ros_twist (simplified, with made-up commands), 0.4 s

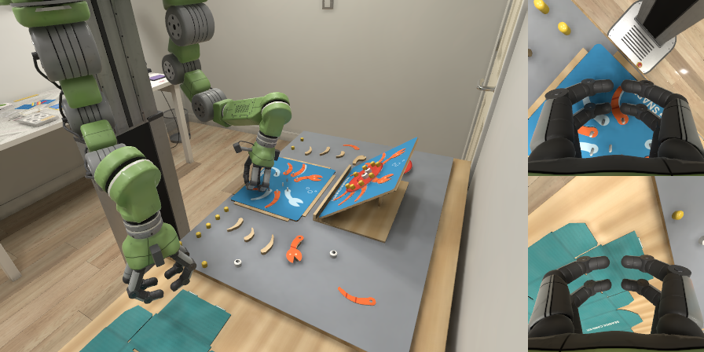R 435 -365 74, 3 -2 -100, 44 90 0, 14, tips 18 -15 129, 18 15 129, -18 15 129, -18 -15 129. L 354 63 28, -25 -23 -94, -69 73 0, 9, tips 18 14 130, 18 -11 130, -18 -13 130, -18 14 130. Base. Camera 845 -610 580, -47 71 -53, 85 52 -6

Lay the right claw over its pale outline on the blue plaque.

right_twist: {linear: {x: 0.140, y: 0.226, z: 0.006}, angular: {x: -0.17, y: -0.24, z: -0.80}}
right_gripper: {position: 0.016}
right_thumb: {thumb_x: 0.000, thumb_y: -0.003, thumb_z: 0.003}
right_index: {index_x: 0.000, index_y: 0.004, index_z: 0.003}
right_middle: {middle_x: 0.000, middle_y: 0.004, middle_z: 0.003}
right_ring: {ring_x: 0.000, ring_y: -0.004, ring_z: 0.003}
left_twist: {linear: {x: 0.080, y: 0.037, z: 0.092}, angular: {x: 0.05, y: -0.04, z: 0.17}}
left_gripper: {position: 0.019}
left_thumb: {thumb_x: 0.000, thumb_y: 0.000, thumb_z: 0.000}
left_index: {index_x: 0.000, index_y: 0.000, index_z: 0.000}
left_middle: {middle_x: 0.000, middle_y: -0.003, middle_z: 0.000}
left_ring: {ring_x: 0.000, ring_y: 0.000, ring_z: 0.000}
cmd_vel: {linear: {x: 0.000, y: 0.000}, angular: {z: 0.000}}
